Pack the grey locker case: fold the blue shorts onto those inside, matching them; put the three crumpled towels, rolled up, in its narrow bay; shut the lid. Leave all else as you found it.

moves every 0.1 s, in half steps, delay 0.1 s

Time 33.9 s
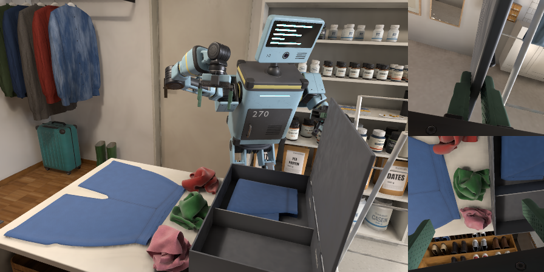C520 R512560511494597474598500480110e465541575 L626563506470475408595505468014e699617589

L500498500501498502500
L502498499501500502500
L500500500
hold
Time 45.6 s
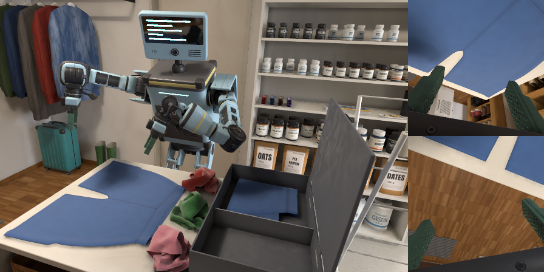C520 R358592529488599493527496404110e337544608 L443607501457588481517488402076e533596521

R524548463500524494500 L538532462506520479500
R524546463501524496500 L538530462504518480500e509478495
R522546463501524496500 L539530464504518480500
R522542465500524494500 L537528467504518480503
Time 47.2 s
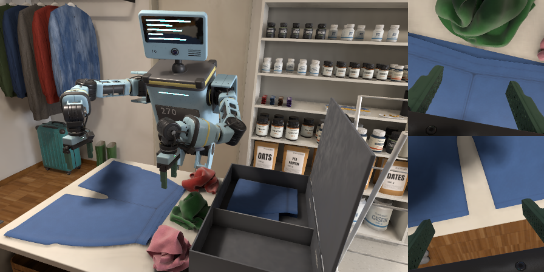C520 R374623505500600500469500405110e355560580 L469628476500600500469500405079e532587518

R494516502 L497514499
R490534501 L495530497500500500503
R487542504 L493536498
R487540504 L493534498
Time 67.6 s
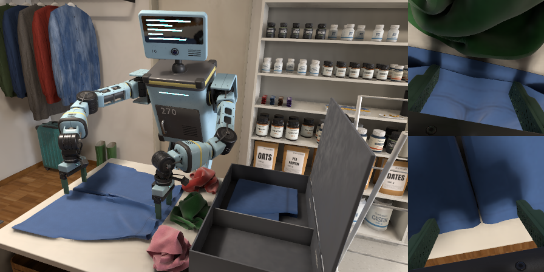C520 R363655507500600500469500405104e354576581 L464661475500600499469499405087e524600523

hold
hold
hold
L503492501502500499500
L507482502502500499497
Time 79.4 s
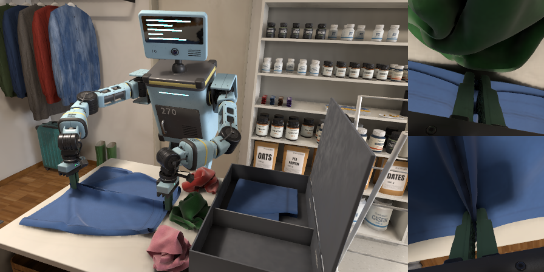C520 R363654506500600500470499405005e355577581 L468655474500600500470500405007e528599522

R496472501 L499472503
R498472501 L498472501
R498472501 L498472501
R496472501 L498472501
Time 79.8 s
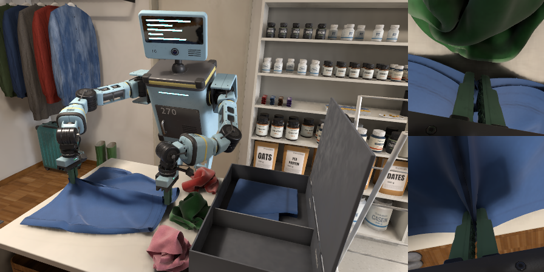C520 R362647507500600500470500405005e353573582 L468649474500600500470500405007e529597521

R498474501 L498474501
R498474501 L498474501
R496476501 L498476501
R496478501 L498478501
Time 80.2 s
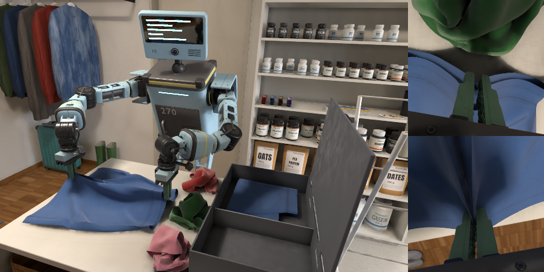C520 R362641507500600500470500405005e352570582 L467643474500600500470500405007e529594521

R499482503 L499482503
R500488500 L499488503
L500496500
R500500500
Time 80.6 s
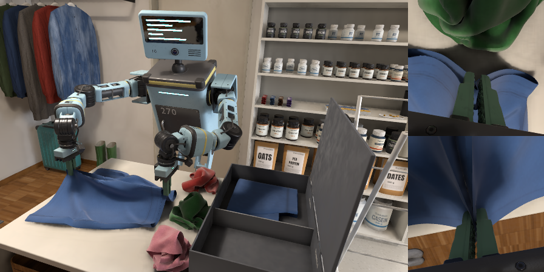C520 R361638507500600500470500405005e351568583 L467640474500600500470500405007e528593520

hold
hold
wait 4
R499484498 L499484498
R499470496498500501500 L499468496498500501500
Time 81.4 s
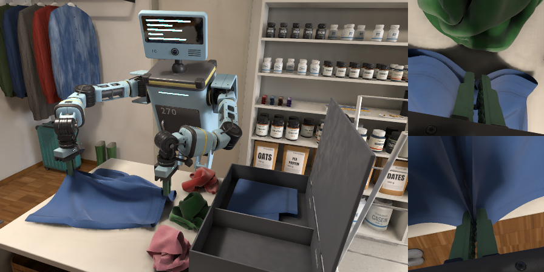C520 R361638507500600500470500405005e351568583 L467640474500600500470500405007e528593520

R496462495 L499460496496500501500
R497464497498502501500 L499462496496500501500
R496460495496502501500 L496460495
R496462495496500501500 L496460493497500499500
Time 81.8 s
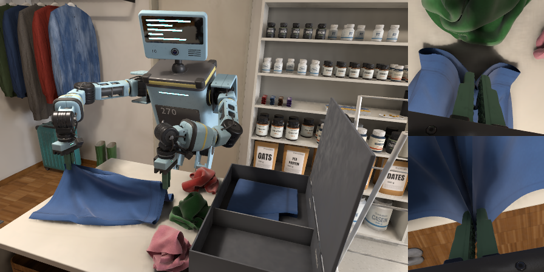C520 R361630506499600498469498405005e351565583 L466631473499600498470497405007e528590519

R496460493 L495458491496500499500
R496458493498500501500 L497456490496500501500
R495456491496500501500 L496456489496502501500
R494454489496500501500 L494454489496502501500
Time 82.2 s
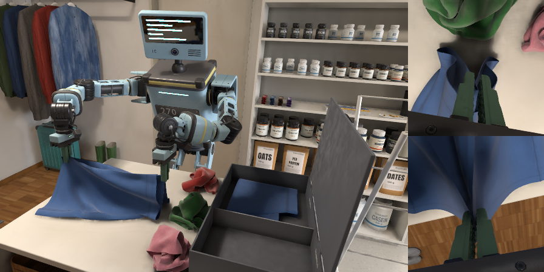C520 R360621504498600496470495405005e351561584 L465622471499600495470495405007e527585518

R494454489496500501500 L494452487496500501500
R494452489496500501500 L493452485496500501500
R494452489494502502500 L495452485494500502500
R496452487494502502500 L495452485492500502500e494466494
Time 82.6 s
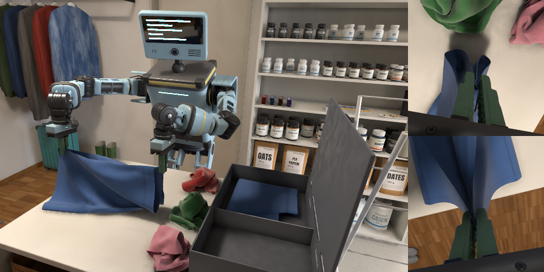C520 R359611502498600493469492405005e351557584 L464612468498600492469492405007e525579517

R495452485492502502500 L494452483492502502500
R495454485492502502500 L491454480492502502500
R491454484492502502500 L491454478492502502500
R491456484492502502500e510472497 L491456478492502502500
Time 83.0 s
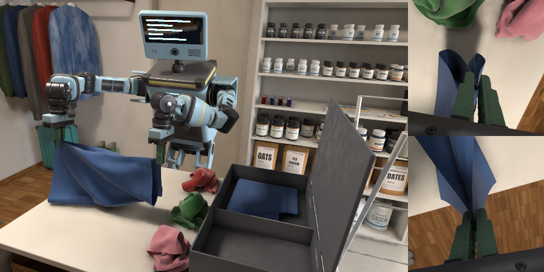C520 R357600499496599487468487406005e353552583 L462601464496599487468486406007e523572516

R492456484492502502500e511476494 L493458477492502502500
R492458484493502504500e512482492 L491460480492502502500
R492462484495502504500 L491462478494502502500
R492462484494502502500 L491464478494502502500
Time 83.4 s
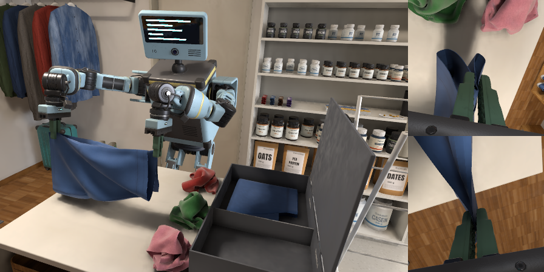C520 R356591495493598482467481408005e355547582 L460592459494598482467481408007e519566516

R492462484492502502500 L491464478492502502500
R492464484492500502500 L493466477494500502500
R492468484494500502500 L493468477494500502500
R493470485496502501500 L491470480494502502500
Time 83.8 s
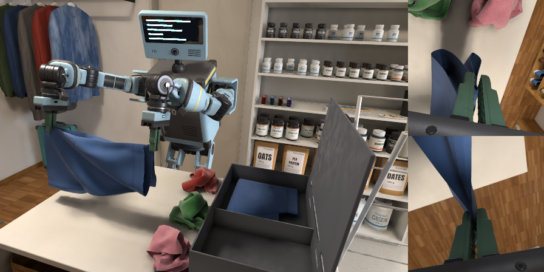C520 R354583491492597478467476409005e358544581 L458585454492597478467477409007e514560517

R497480490496502501500 L494482487
L499492496498500501500
hold
hold
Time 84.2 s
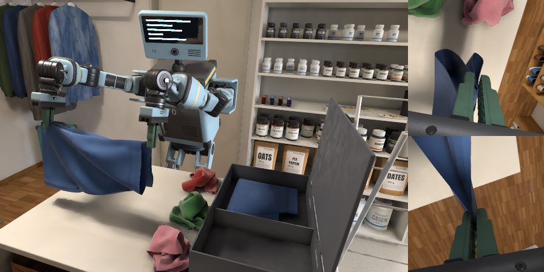C520 R353580490491597476466474410005e360543579 L457582452491597476466474409007e511556518

hold
hold
hold
hold
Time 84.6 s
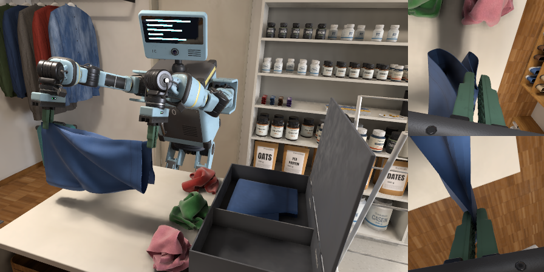C520 R353580490491597476466474410005e360543579 L457582452491597476466474409007e511556518

hold
hold
hold
hold
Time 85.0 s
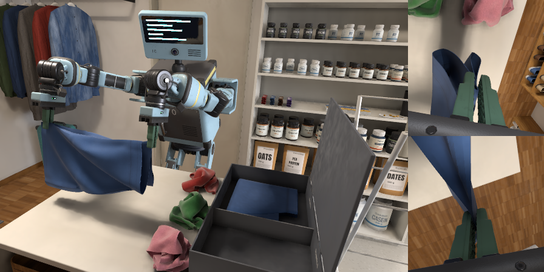C520 R353580490491597476466474410005e360543579 L457582452491597476466474409007e511556518

hold
hold
hold
hold
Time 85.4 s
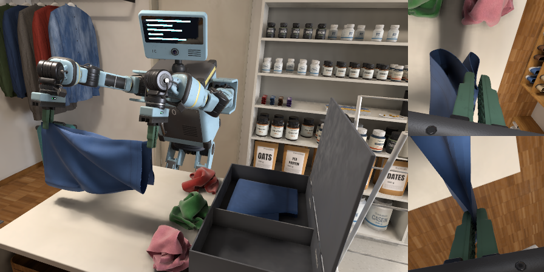C520 R353580490491597476466474410005e360543579 L457582452491597476466474409007e511556518

hold
hold
hold
hold
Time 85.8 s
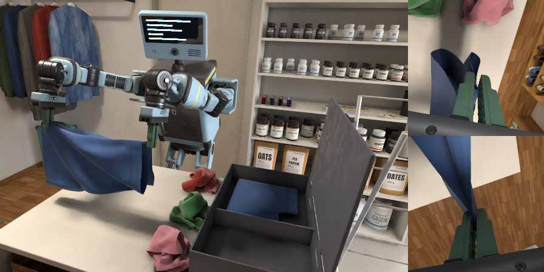C520 R353580490491597476466474410005e360543579 L457582452491597476466474409007e511556518

hold
hold
hold
hold
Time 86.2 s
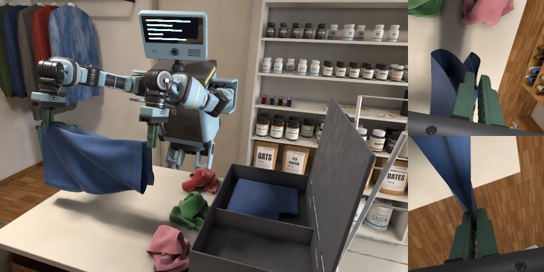C520 R353580490491597476466474410005e360543579 L457582452491597476466474409007e511556518

hold
hold
hold
hold
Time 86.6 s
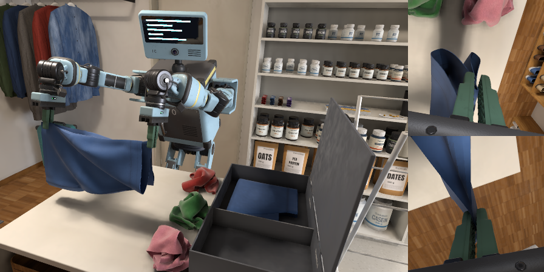C520 R353580490491597476466474410005e360543579 L457582452491597476466474409007e511556518

hold
hold
hold
hold
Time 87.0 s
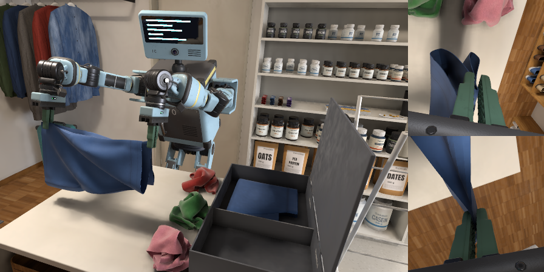C520 R353580490491597476466474410005e360543579 L457582452491597476466474409007e511556518

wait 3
R502506514498500501500 L504510511496500501500
R507516527495500504500 L506520523494500502500
R507520535493502504500 L507524529492502502500
R509520535492502502500 L508522531492502502500
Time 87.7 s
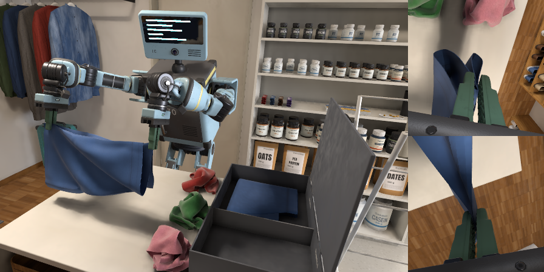C520 R354583493489596474466471410005e355543583 L458585455490596473466471410007e516560517

R509522535492500502500 L510524530495500504500
R509524533492500502500 L507526529495500504500
R509524533494500500500 L507530527494502502500
R511526532496500501500 L509530527494502502500
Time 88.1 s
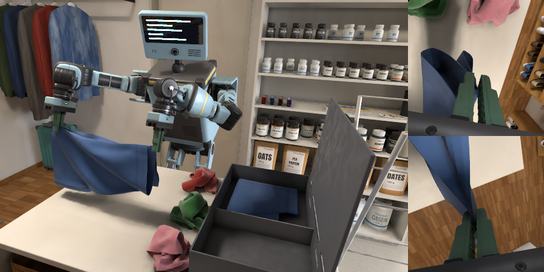C520 R356588501487594468466466412005e346545593 L460590461487594468466465413007e526569516

R511530532494502502500 L509532529496500501500
R511532532494502502500 L509532529496500501500e535524503
R511534532496500501500e480508530 L509536529496500501500
R511536532496500501500e482506529 L510536530496500501500
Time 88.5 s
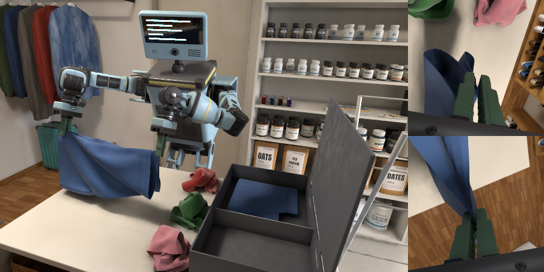C520 R358595508486592465466462414005e341548600 L461597467486592464466461414007e533576516

R511536532494500502500 L510538530494502502500
R511540534494500502500 L511542528494502502500
R511540534494500502500 L509540529494500502500
R511542534494502502500 L510540530494500502500
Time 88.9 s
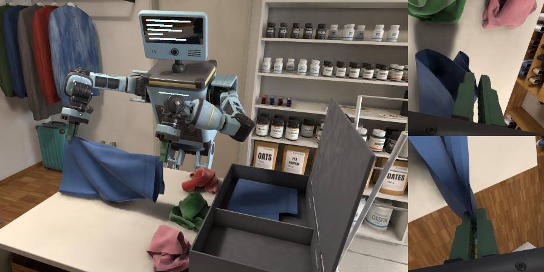C520 R361603515484591461467458416005e337550606 L464606474484590460466457416007e540582518

R511544534494502502500 L510542530
R511542534494500502500 L510544530496500501500
R512542536494500502500 L510544530494502502500
R512542536494502502500 L510544530494502502500
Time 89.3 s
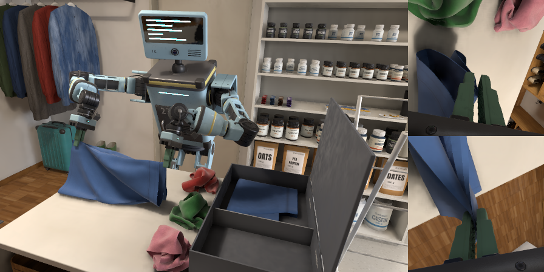C520 R363613522482589457467454418005e333555612 L466615481483588457467453418007e546589520

R511542534494502502500 L509542529494500502500
R511544532496500501500e493514517 L509546529497500503500
R511542532496500501500 L509544527497502503500
R511542532494502502500 L509544527496502501500
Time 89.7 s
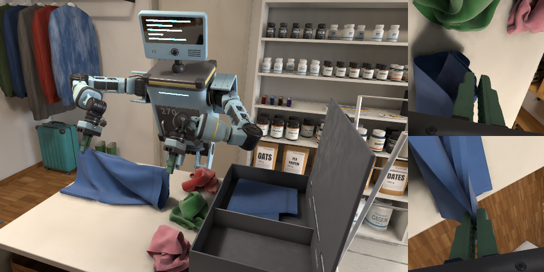C520 R365622530481587454467450420004e331559617 L468625487480586454467450420007e552595524

R511542532494502502500 L509542527494500502500
R511542532496500501500 L507544527494500502500
R510540530496500501500 L507542527496502501500
R507540529495502504500 L509540527496502501500
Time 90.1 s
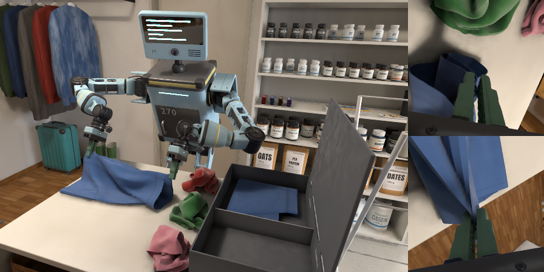C520 R368632537479585451467447422004e330564620 L469634493479584451467446422007e556600528

R507538529495502504500 L508538525496500501500
R510536530496500501500 L507536523496500501500
R509534529496500501500e499514509 L508536525496502501500
R509534529496500501500 L508534525496502501500
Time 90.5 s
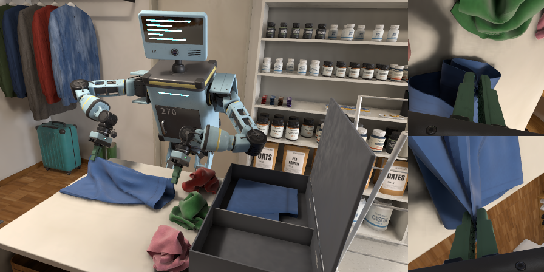C520 R370640543477583448467444424004e329569623 L471642499477583448467444424007e560604531

R509532529496502501500 L507532523496500501500
R509532529496502501500 L506532525496500501500
R509530527496500501500 L508530525496500501500
R509530527496500501500 L508530525497500503500
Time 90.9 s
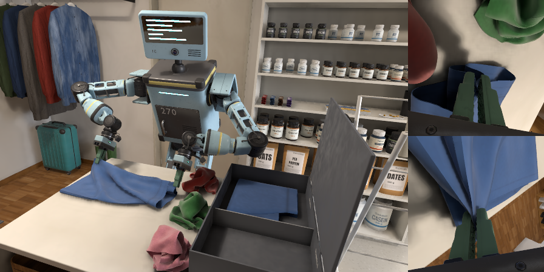C520 R372647549476581446467441426004e329573625 L473649504476581446467441426007e563608535

R509528527496502501500 L507530523497502503500
R508526525496500501500 L507528521496502501500
R505516515 L504518513
hold
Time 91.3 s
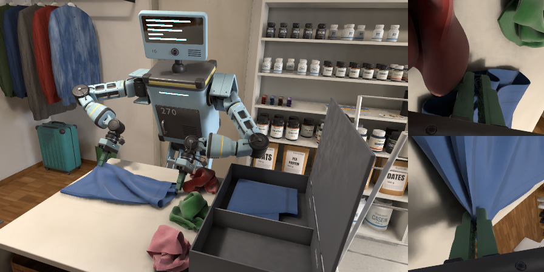C520 R374653555475579444468439428004e329577627 L475655509475579444468439428007e566611539

hold
R500502500 L500500500
hold
hold
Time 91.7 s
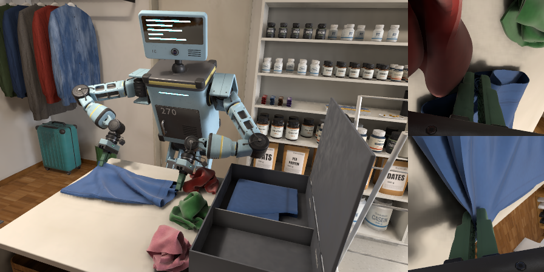C520 R374653555475579444468439428004e329578627 L475656509475579444468439428007e566611539

hold
R499492496500502500500 L497482497
R498484494 L495464491
R496482493503504501500 L492456488502502499500e493476479
R496482493 L491458486
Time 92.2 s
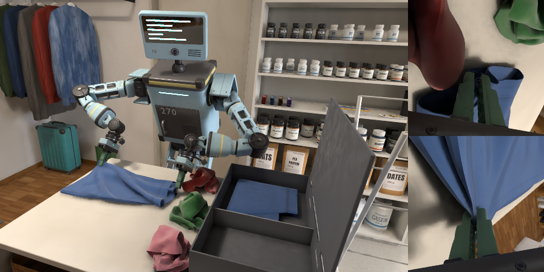C520 R374652554475579444467439428004e329577627 L474652508474579444468438428007e565610538

R497482490502502499500 L492458484502504499500
R497482490501502497500 L491458484
R494480489502504499500e498484494 L490458482502502499500
R494478487e501482489 L489458480502502499500
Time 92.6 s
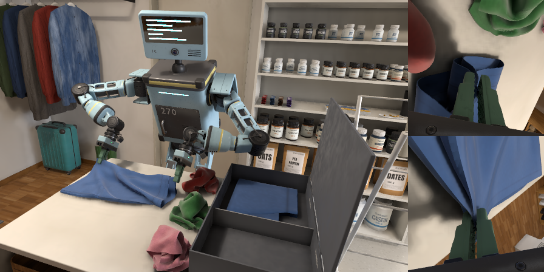C520 R373648552474580446465440428004e329575626 L472642505474580446466440428007e564605534

R493478485502504499500 L488458477501504497500
R494478487 L488460477
R493476485502504499500 L487458475502502499500
R493478485502504499500 L487460473502504499500
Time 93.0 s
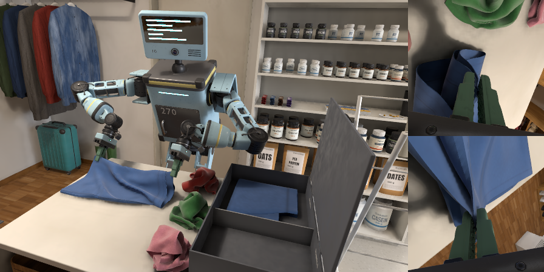C520 R371643549473581448463441428004e329571624 L469633500473581447463441428007e560601530

R494476481502504499500 L484458470502504499500
R492476482502504499500 L484460470502502499500
R492474482500504500500 L483462468502504499500
R491470480500504500500 L482462466500506500500
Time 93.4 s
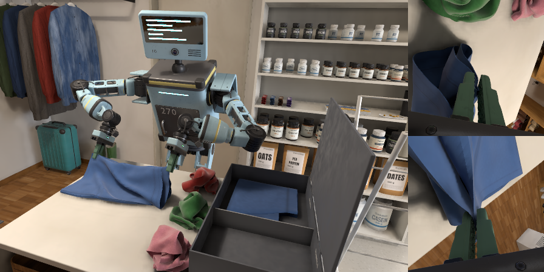C520 R370638546472582450461443428004e330569623 L466625494473582449461442428007e556597526

R491470478500506500500 L481464462500506500500
R490468476500506500500 L480464458501506502500
R490468476500506500500 L477464457501506502500
R490470476500506500500 L479468454500504500500
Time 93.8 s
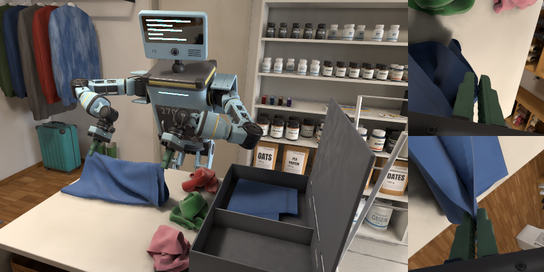C520 R368631541470582451458443430004e330566620 L462617485470582451458443430007e551593523

R489474474500506500500e506478481 L479474454500504500500
R489478474501506502500e505480482 L479478456498506501500
R489482474501506502500 L479486456498506501500
R489486472500504500500 L482496458500504500500
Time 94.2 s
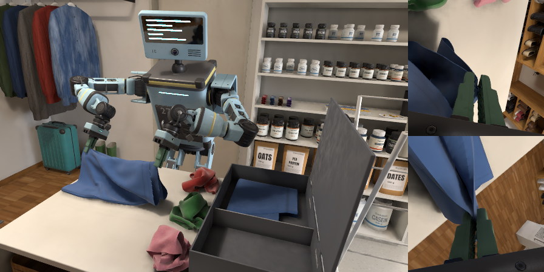C520 R366625535468582453455443431004e331562617 L457611475469582452455443431007e545589520

R487490473500504500500 L482500459
R487492473 L483504461498502501500
R489492472498502501500 L485508461498504501500
R489492472498502501500 L486512463e480492496
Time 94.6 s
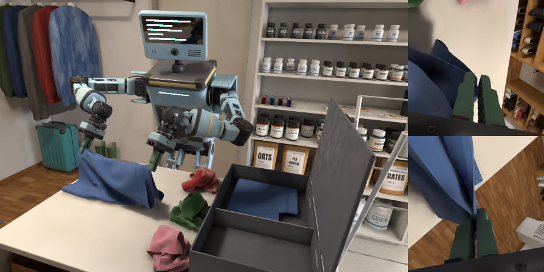C520 R363623529467582454453443433005e332562613 L453611466468582453453443433007e540587519

R489496472500504500500 L486516463501502502500
R489498472 L486518465
R489498472500502500500 L486522465500502500500
R489496474 L487520466
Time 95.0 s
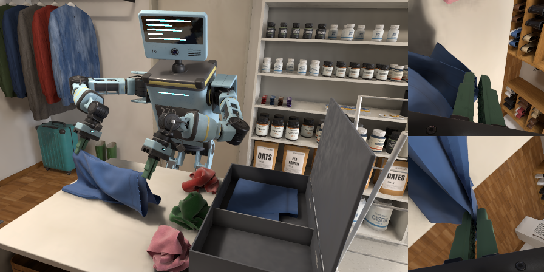C520 R361622523466582454452443434005e334561610 L450615458466582454452443433007e535587518

R493498485 L492512482498502501500
hold
R500498500
hold
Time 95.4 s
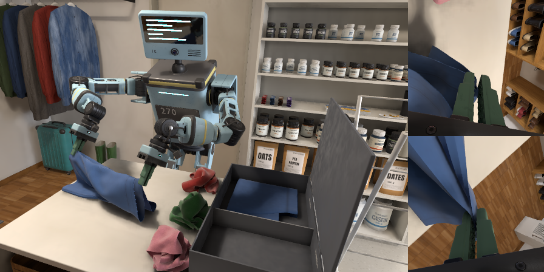C520 R359622519465582454451443434005e335561608 L448618454466582454451443434007e531587518

R500500500500502500500
hold
hold
hold
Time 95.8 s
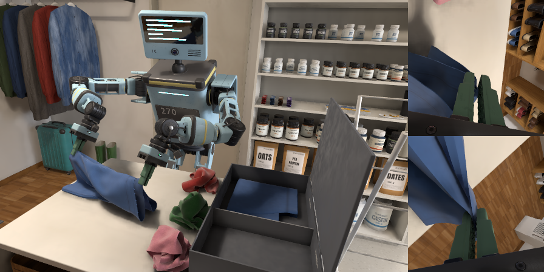C520 R359622519465582455451443434005e335561607 L448618454466582454451442434007e531587518

hold
hold
hold
R498486492500498500500 L501486496502498499500
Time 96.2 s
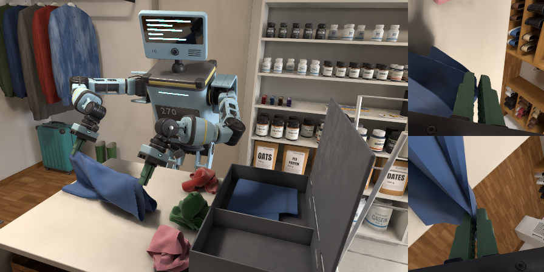C520 R359621519465582455451443434005e335561607 L448618454466582454451442434007e531587518

R495470485500496500500 L503474491502496499500
R494464481 L503468491
R496468480502496499500 L503470491502496499500
R495466478501496497500 L503466489502496499500
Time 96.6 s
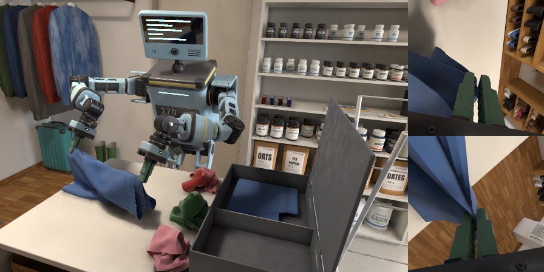C520 R358617517466582454452443433005e335559607 L448614452467582454452443433007e530585518

R493462477501496497500 L504468488501496497500
R493462477502496499500e509476489 L503466491501496497500
R494462475502496499500 L503466491502496499500
R493462473500496500500 L504464486502496499500
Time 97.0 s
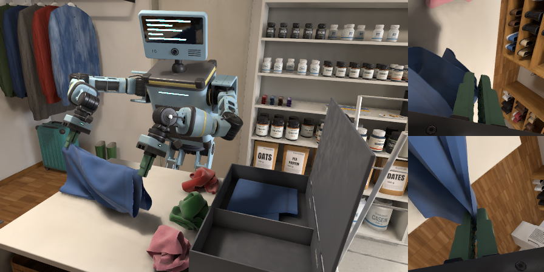C520 R357609512469583454453445431005e336556605 L449607450469583454454445431007e527580517

R491462471502496499500 L504466486502494499500
R490458470501496497500 L502462487502494499500
R490460470501496497500 L502464487501494497500
R489462468500494500500 L502464487
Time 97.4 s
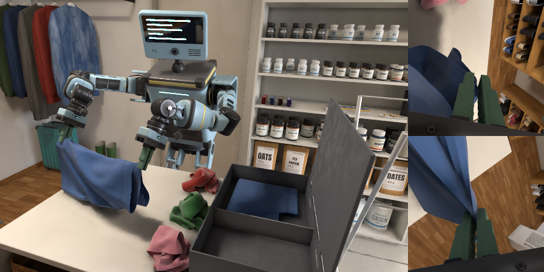C520 R355600505471584454455446429005e339552602 L449599447471584454456446428007e524574516

R491458465500494500500 L502464487500496500500
R489460466500494500500 L504466486500494500500
R491462465498494501500 L501466485498492501500
R489464466496494501500 L501466485498492501500
